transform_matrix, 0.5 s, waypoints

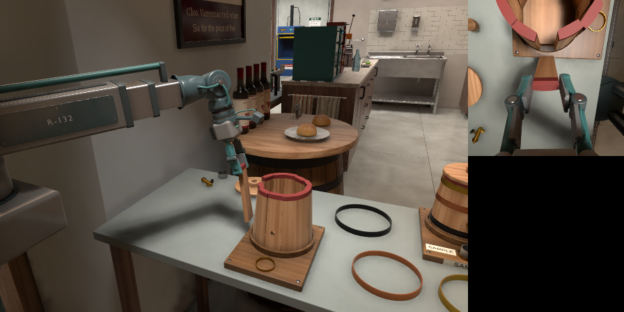R 510 -369 214, 2 -30 -96, -100 -7 1, 35. Base. Camera -225 -718 557, 84 42 -36, 44 -90 -2
matrix: 0.070 -0.997 0.016 0.510 -0.953 -0.072 -0.296 -0.369 0.296 0.005 -0.955 0.214; gripper: 0.035
base: 0.000 0.000 0.000

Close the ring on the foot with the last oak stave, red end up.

matrix: 0.008 -1.000 0.001 0.509 -0.954 -0.008 -0.301 -0.382 0.301 0.002 -0.954 0.211; gripper: 0.026
